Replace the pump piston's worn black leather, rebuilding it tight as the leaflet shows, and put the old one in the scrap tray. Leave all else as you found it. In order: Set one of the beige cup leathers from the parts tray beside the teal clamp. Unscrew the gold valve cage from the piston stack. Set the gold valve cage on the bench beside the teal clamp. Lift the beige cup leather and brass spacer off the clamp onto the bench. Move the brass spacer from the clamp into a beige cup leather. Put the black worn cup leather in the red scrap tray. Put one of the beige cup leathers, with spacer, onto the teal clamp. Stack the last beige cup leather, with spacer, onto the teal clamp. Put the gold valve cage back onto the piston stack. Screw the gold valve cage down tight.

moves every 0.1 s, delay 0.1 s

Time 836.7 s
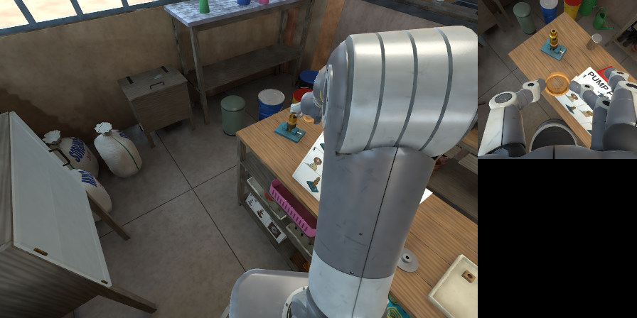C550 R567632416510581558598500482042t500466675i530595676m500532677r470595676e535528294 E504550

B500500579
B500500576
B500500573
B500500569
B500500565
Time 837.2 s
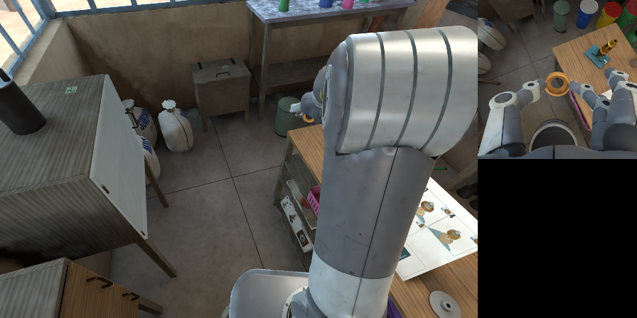C550 R567632416510581558598500482042t500466675i530595676m500532677r470595676e535528294 E504550

B500500561
B500500557
B500500551
B500500546
R501500500 B500500540
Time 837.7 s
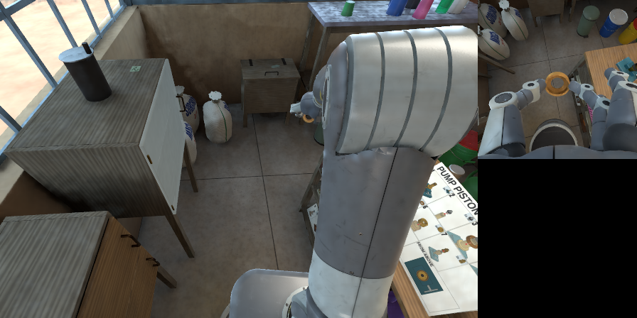C550 R567632416510581558598500482042t500466675i530595676m500532677r470595676e534528294 E504550

B500500534
R501500500 B500500527
B500500521
R501499499 B500500515
R502499499 B500500508
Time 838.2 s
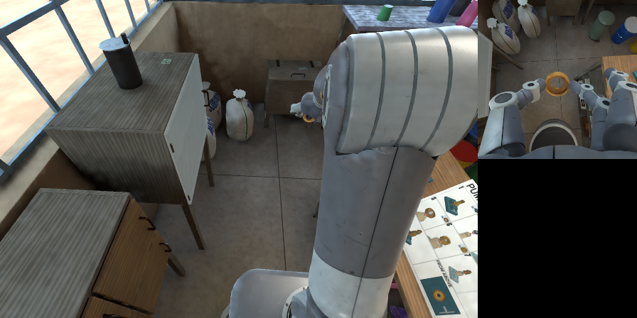C550 R567632416510581558598500482042t500466675i530595676m500532677r470595676e534528294 E504550

B502500502
B507500500
R500501501 B515500499
B523500499
B531500500
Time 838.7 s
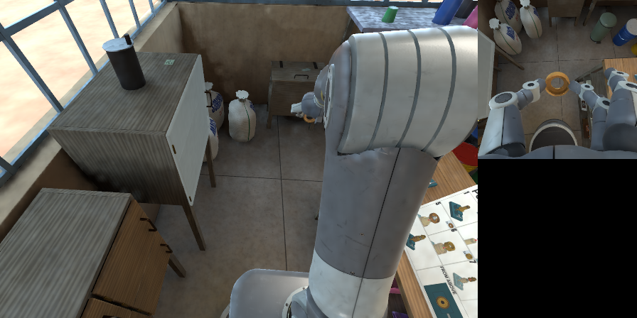C550 R568632416510581558598500482042t500466675i530595676m500532677r470595676e534528292 E504550

B538500500
B545500499
B552500499
B557500500
B561500500
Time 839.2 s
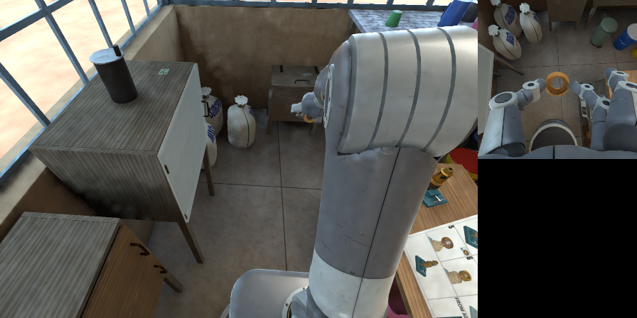C550 R567632416510581558598500483042t500466675i530595676m500532677r470595676e533528290 E504550

B565500499
B567500499
B568500499
B569500500
B568500500
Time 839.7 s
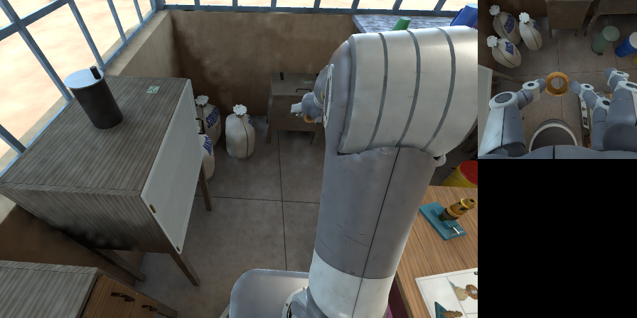C550 R567632416510581558598500483042t500466675i530595676m500532677r470595676e533528290 E504550

B567500499
B565500499
B561500500
B555500500
B550500499
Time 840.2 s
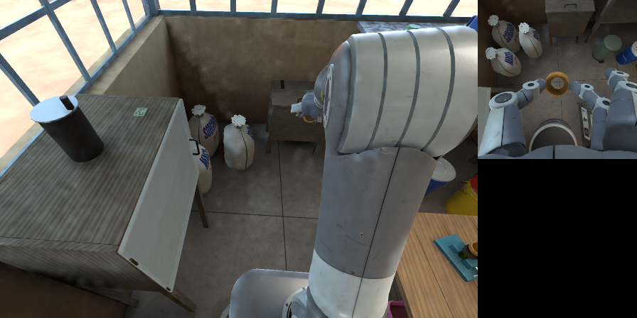C550 R567632416510581558598500483042t500466675i530595676m500532677r470595676e533528290 E504550

B544500499
B538500500
B531500500
B522500500
B514500500
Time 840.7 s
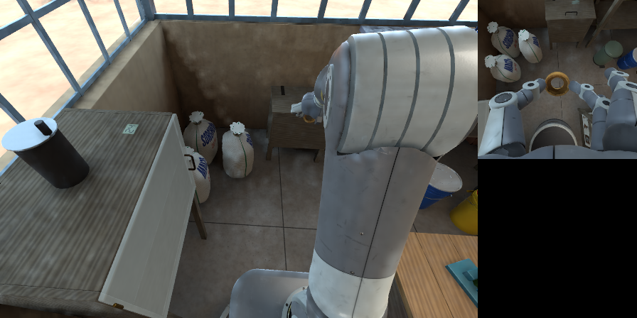C550 R567632416510581558598500483042t500466675i530595676m500532677r470595676e534528292 E504550

hold
B501500496
B501500489
B502500481
B503500473
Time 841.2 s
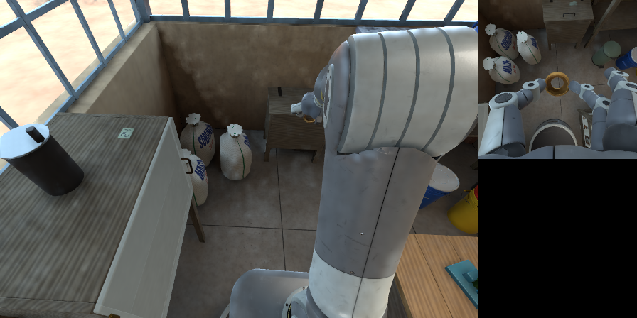C550 R568632416510581558598500482042t500466675i530595676m500532677r470595676e533528294 E504550

R501500500 B504500465
B505500457
R501500500 B506500450
R501500500 B507500444
R501500500 B508499438
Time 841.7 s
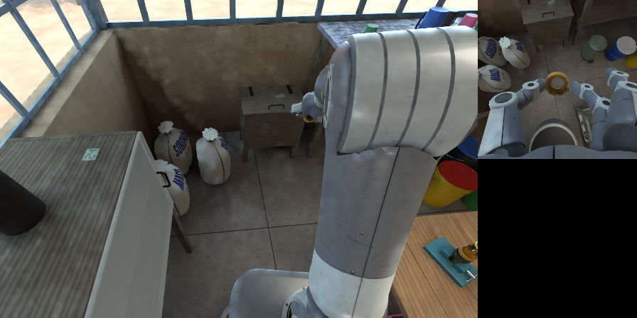C550 R568632416510581558598500482042t500466675i530595676m500532677r470595676e533528293 E504550

B508499433
R501500500 B508499430
B509499426
R501499499500501500500 B510499423
R501500500 B510499421
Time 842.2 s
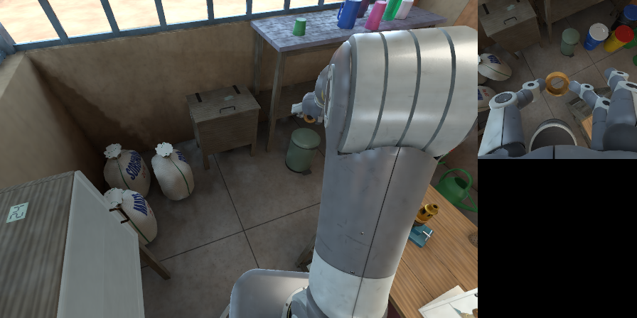C550 R568632416510581558598500482042t500466675i530595676m500532677r470595676e532528293 E504550

B509499420
B509499419
B510499420
B510499422
B509499424
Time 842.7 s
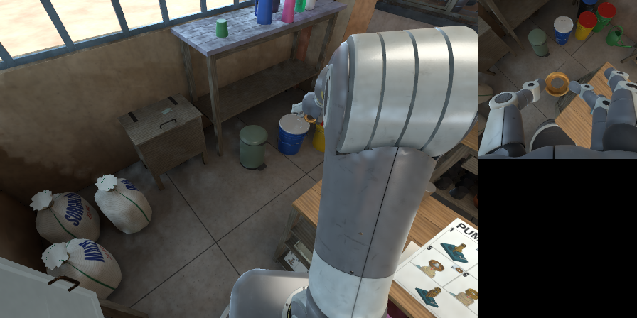C550 R568632416511581558598500482042t500466675i530595676m500532677r470595676e532528293 E504550

B509499427
B508499431
B507499436
B507499441
B507499447
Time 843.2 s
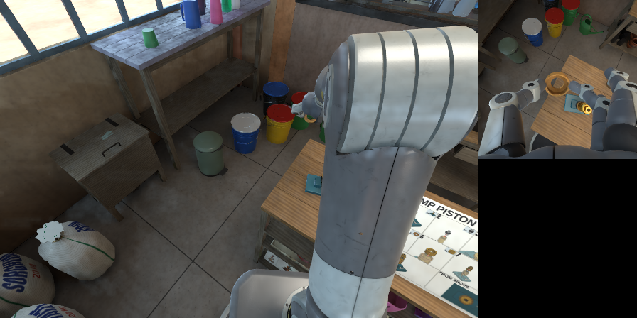C550 R568632416511581558598500482042t500466675i530595676m500532677r470595676e532528293 E504550

R499500500 B506499454
B504499462
B503499469
B503499476
B502499484
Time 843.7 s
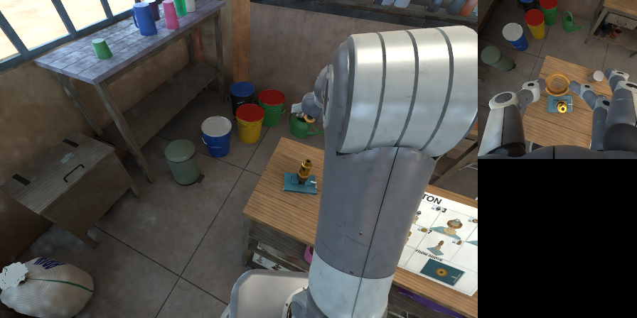C550 R568632416511581558598500482042t500466675i530595676m500532677r470595676e533528293 E504550

R498500501 B501500492
hold
hold
hold
R500511501498499500500
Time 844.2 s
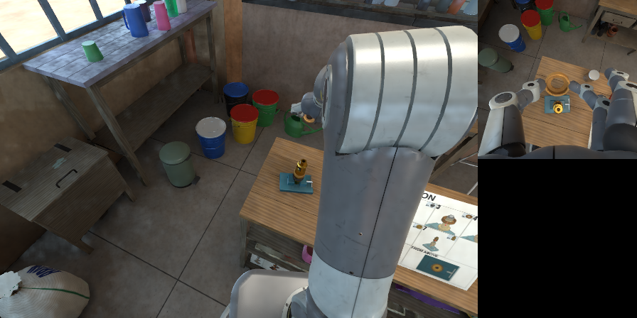C550 R567632416511581558598500482042t500466675i530595676m500532677r470595676e533528293 E504550

R499523503495498501500
R499535506492497501500
R498544507490497502500
R497550506489497502500
R498550506489496501500
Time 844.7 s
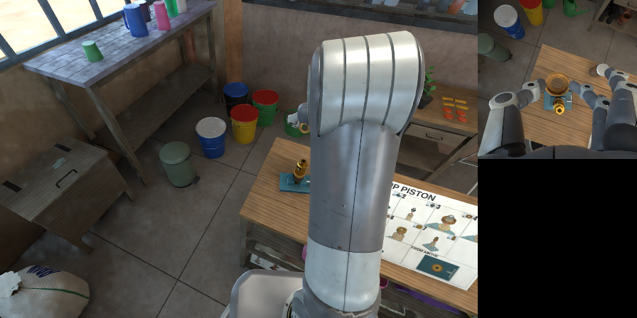C550 R566650418507588547599500486042t500466675i530595676m500532677r470595676e533534306 E504550

R498550507489496501500
R498551507488496502500
R497551506488496501500
R498551506489496501500
R497551507489496501500
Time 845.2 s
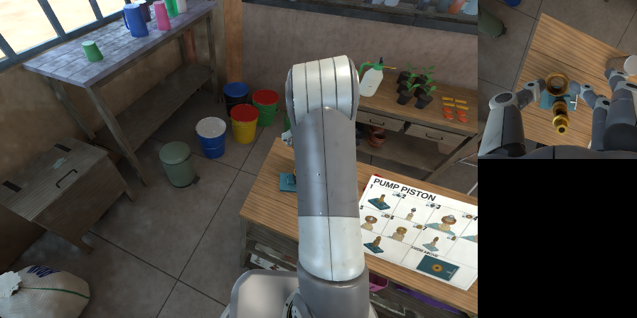C550 R565679421502597525600500494042t500466675i530595676m500532677r470595676e533551328 E504550

R498551507489496500500
R498551506489496500500
R498549504490497500500
R499540503492497500500
R500530502494497500500
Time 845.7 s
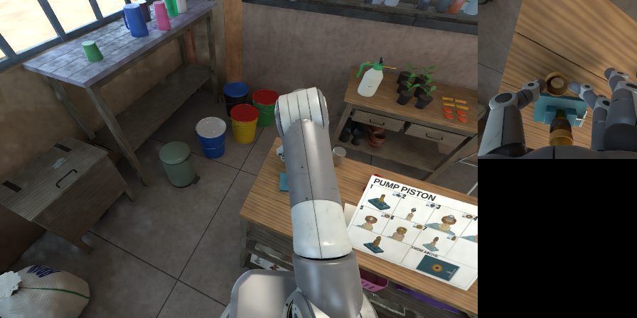C550 R564707424500600504600500501042t500466675i530595676m500532677r470595676e534576346 E504550

R500520501497499500500
R500512500
hold
R500501499
hold
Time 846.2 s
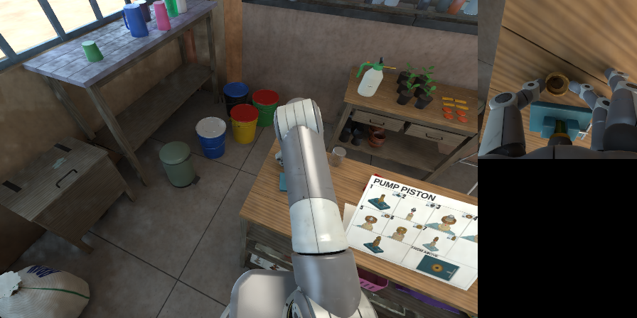C550 R564715424500600500600500502042t500466675i530595676m500532677r470595676e535587350 E504550

R500500500
Rt500524492m500464487
Rt500508498m500487497
Rt500499500m500501500
Rt500498500m500502500
Rt500497500m500503500
Rt500496500m500503500
Rt500495500i500514493m500505500r500515492
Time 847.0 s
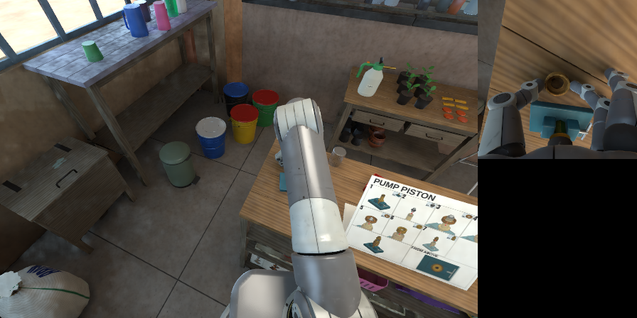C550 R564715424500600500600500502049t500463675i530595676m500535677r470595676e535586350 E504550

Rt500495500i500517491m500506500r500517491
Rt500497501i500516490m500506501r500520487
Ri500516489r500515489
R500499500t500504501i500514489m500498501r500513489
R500491500t500512500m500489500r500508493
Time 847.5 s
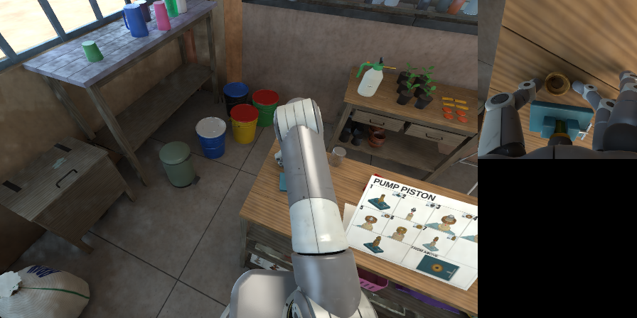C550 R564715424500600500600500502059t500458676i530619662m500540678r470618662e535586350 E504550

R500480500i500503497m500488500
R500468499500504500500t500507498i500503497m500490498r500501500
R500461497500509500500t500519494i500501499m500473491r500497503
R501456494500512500500t500504499i500504496m500494499r500499501
R502454490499512500500t500511497i500502498m500485496r500496504
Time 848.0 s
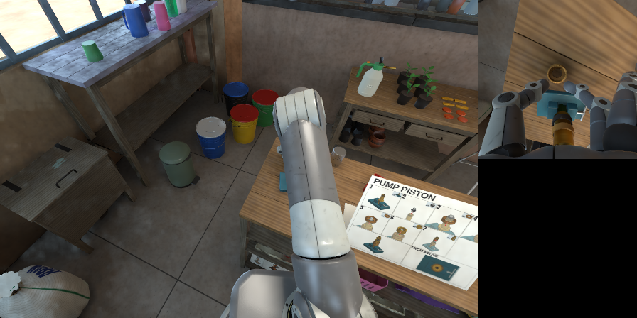C550 R564699423500600501600500493017t500476673i530619662m500516674r470623659e533578346 E504550

R503455484499512500500t500493503i500505496m500512505r500502498
R503457479499512501500
R504460474499512501500
R505463469499512500500i500504496m500505501
R505468466499512500500
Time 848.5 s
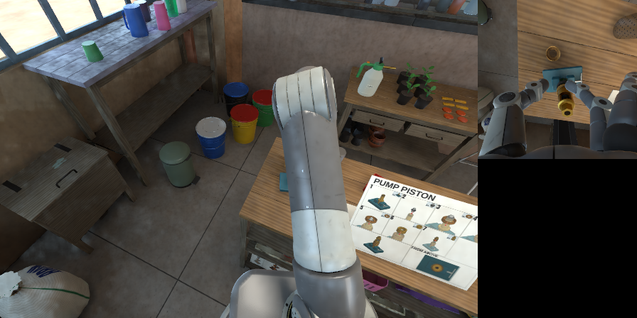C550 R566676412500600501595501470032t500471676i530622659m500526678r470624657e530560335 E504550

R505473465499511500500i500503497
R505485471499509500500i500505496
R503496481498507500500
R502501491498504500500i500503497
hold
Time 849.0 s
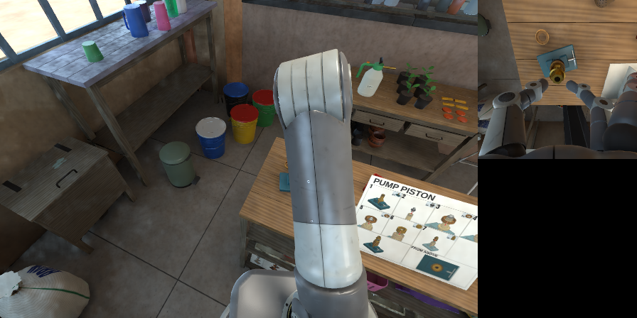C550 R568666398500600501589501454034t500471676i530625657m500527678r470624657e527547323 E504550

hold
hold
R500501500500518500500
R500501500500536500500
R499500500500542500500
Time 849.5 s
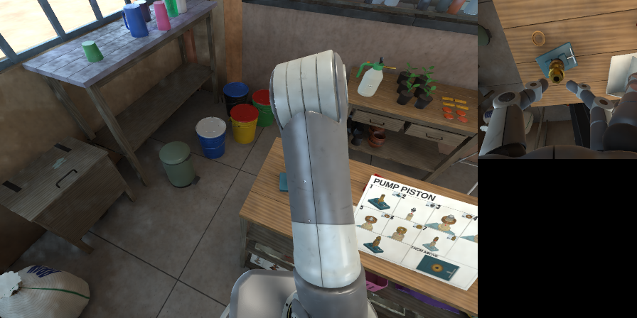C550 R568667397500600500578500437034t500471676i530625656m500527678r470624657e526547323 E504550

R499500500500542500500
R500500500500541500500
R501500500499541500500
R500500500499542500500
R500501500500540500500
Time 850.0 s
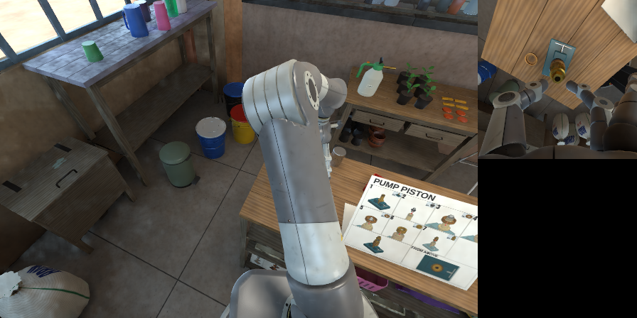C550 R568666397500600500507500400034t500471676i530625656m500527678r470624657e517553326 E504550

R500503499500531499500
R499506498500523500500
R499510499500519500500
R500512500500518500500
R501513500500517500500
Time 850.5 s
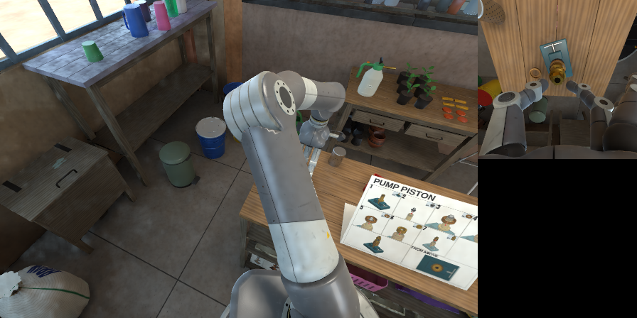C550 R568670397500600500456500410034t500471676i530625656m500527678r470624657e509559328 E504550

R500513500500515500500
R500512500500509500500
R500511499
R500507499
hold
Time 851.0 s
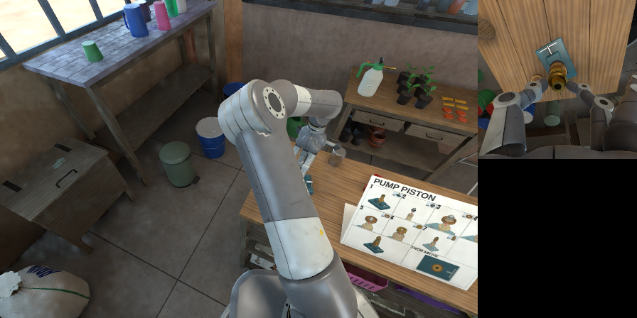C550 R568676397500600500440500420034t500471676i530625656m500527678r470624657e507565332 E504550

hold
R500499500500499500500t500504500m500495500
R499499500t500512500m500487500
R499499500500499500500t500512500
Rt500507498i500497502m500489496r500498502
Rt500515493i500493506m500474487r500494505
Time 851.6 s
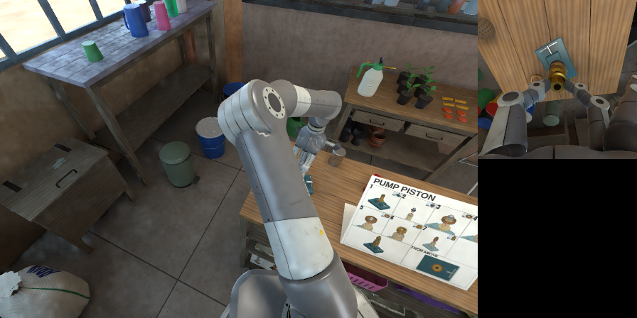C550 R567676397500600500441500419020t500477677i530625656m500521679r470624657e507565332 E504550

R500501500500496500500t500525487i500493506m500460477r500493506
R500500500500477500500t500527486i500492506m500458475r500492506
R501500500500458500500t500530485i500492506m500455473r500492506
R501500500501449500500i500492506r500492506
R500500500502447500500i500492505r500492505
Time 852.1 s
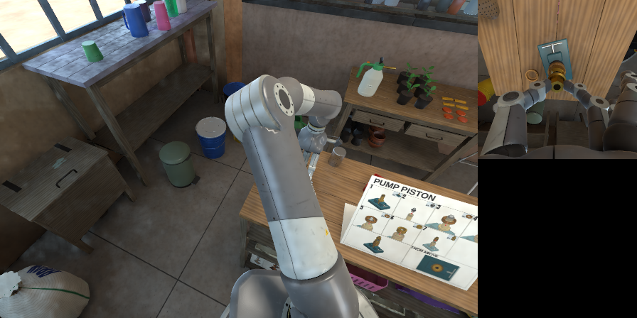C550 R567676397499600499472499404018t500478675i530615665m500519678r470615665e511561331 E504550

R500500500502447500500i500492505r500492505
R500500500502447500500i500492505r500492505
R500500500502448500500i500492505r500492505
R500500500501448500500i500492504r500492504
R500500499501447501500
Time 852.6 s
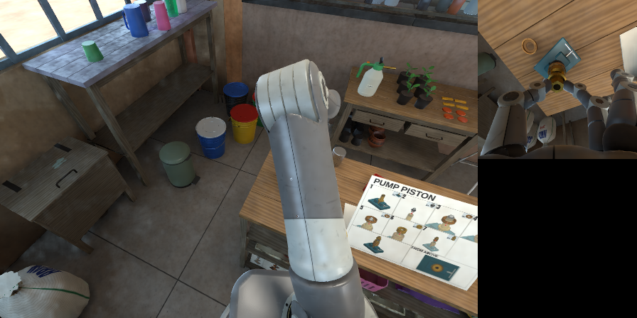C550 R568676397500600499568499426018t500478675i530602673m500519678r470603673e523553328 E504550

R500500499501448501500i500496502r500496502
R500500499501448501500i500497501r500497501
R500500499501448502500
R501500499500448502500
R501500499500448502500
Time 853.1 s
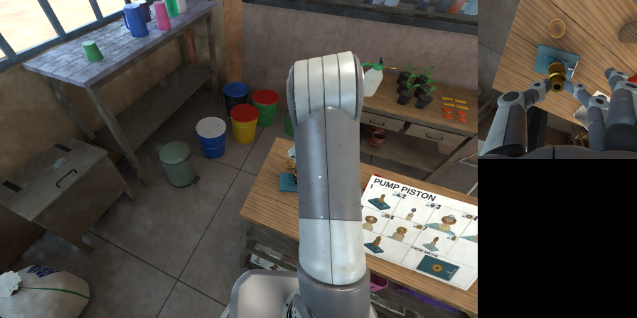C550 R567676397502600500598499519018t500478675i530595676m500519678r470595676e534548325 E504550

R501500499500447502500
R501499499499447502500
R501499499499448501500
R501500499499448501500
R501499499499448501500
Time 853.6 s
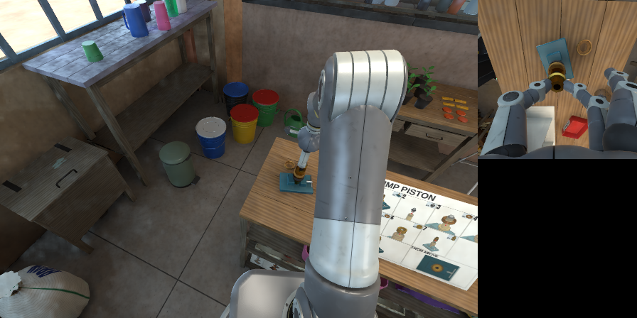C550 R567676397501600501534499594018t500478675i530595676m500519678r470595676e545545322 E504550

R502499499498448501500
R502499499498448500500
R502499500499448500500
R502499500499448500500
R502499500498448499500e512502500
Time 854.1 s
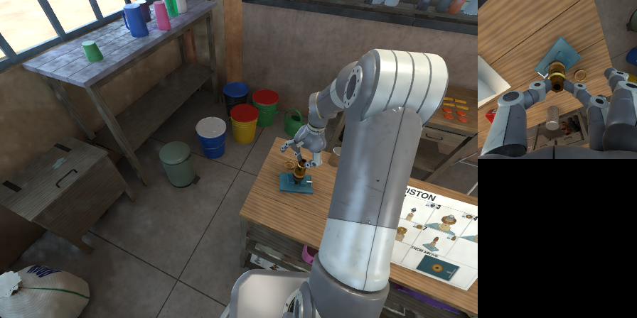C550 R567676397500600501438499578018t500478675i530595676m500519678r470595676e555545320 E504550

R502499500498448499500
R501499500499447499500
R501499500500447499500
R501499501500448498500
R501499501500448498500
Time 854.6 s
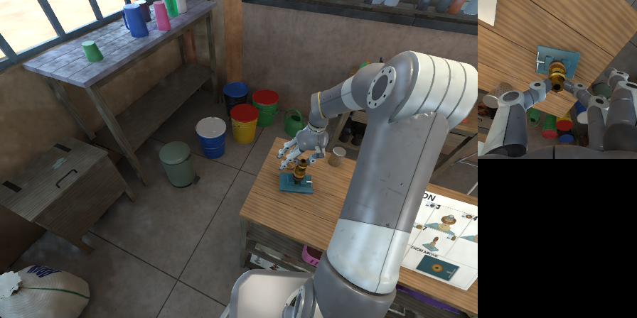C550 R567676397499600501401499488018t500478675i530595676m500520678r470595676e564546319 E504550

R501499501500448498500
R501499501500448498500
R500499501501451499500t500523490m500465482
R500499500501470499500t500508497m500487495
Rt500499500m500501500
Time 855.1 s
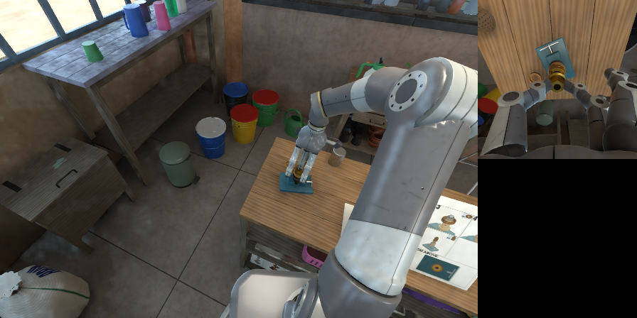C550 R567676397499600499456499410018t500478675i530595676m500520678r470595676e573548318 E504550

R500500500t500498500m500502500
R500500500501505499500t500497500m500503500
R500500500501523500500t500496500m500503500
R500500500500541500500t500494500i500514493m500506500r500514493
R499500499500549500500t500496500i500517491m500504500r500517491
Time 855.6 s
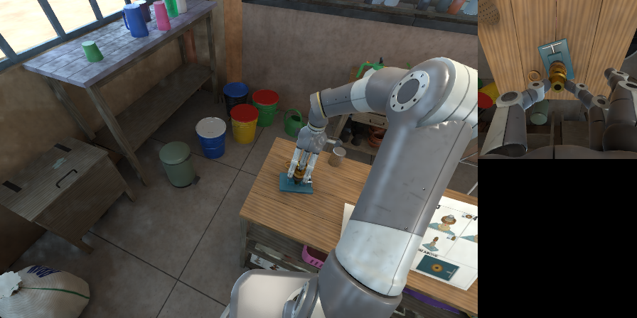C550 R567676397500600500450500413025t500475676i530595676m500523678r470595676e571548318 E504550

R499500500500551500500t500497500i500517490r500517490
R500500500500551500500i500516489r500516489
R501499500500550500500i500513490r500513490
R500499499500550500500i500509493
R500500499500550500500r500503497
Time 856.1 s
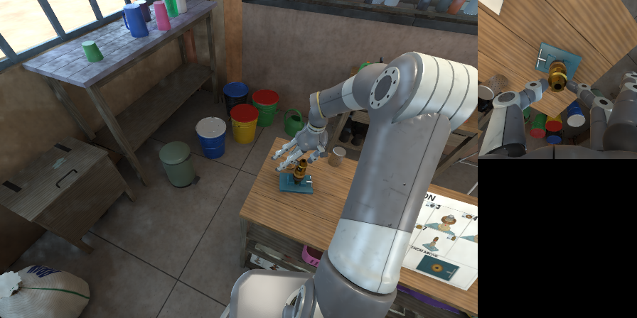C550 R567676397500600500400500492034t500470676i530620661m500527678r470621660e563546319 E504550

R500500500500550500500i500502498r500505496
R500500500500550500500
R500500500500550500500r500503497e481500504
R500500500500550500500
R500500500500550500500
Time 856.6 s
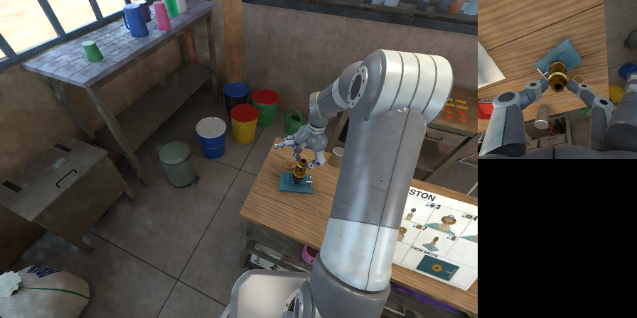C550 R567676397500600500438500579034t500470676i530624657m500527678r470624657e554545321 E504550

R500500500500550500500
R500500500500550500500
R500500500500550500500
R500500499500550500500
R500500499500550500500
